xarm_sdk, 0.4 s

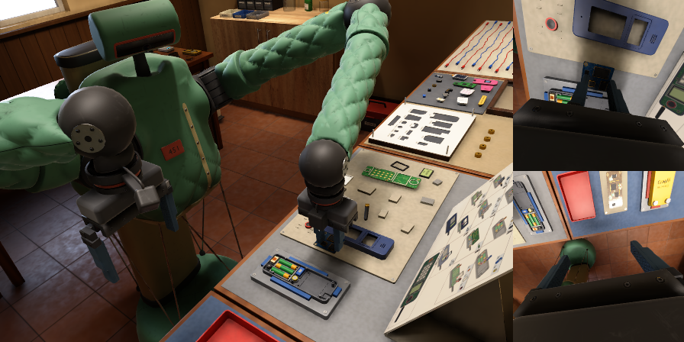R 529 -439 259, 0 0 -100, 0 -100 0, 110. L 674 -109 62, 1 10 -100, 100 -7 0, 33. Camera 954 -671 659, -53 65 -54, 81 57 -11
right.set_servo_cartesian([529.1, -439.0, 259.2, -179.9, 0.2, 0.1])
right.set_gripper_position(850)
left.set_servo_cartesian([673.9, -109.1, 61.7, -179.9, -5.6, 86.0])
left.set_gripper_position(255)

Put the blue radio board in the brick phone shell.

right.set_servo_cartesian([529.1, -438.9, 259.3, -179.9, 0.1, 0.1])
left.set_servo_cartesian([681.4, -191.0, 50.7, -179.9, -5.4, 87.0])
left.set_gripper_position(234)
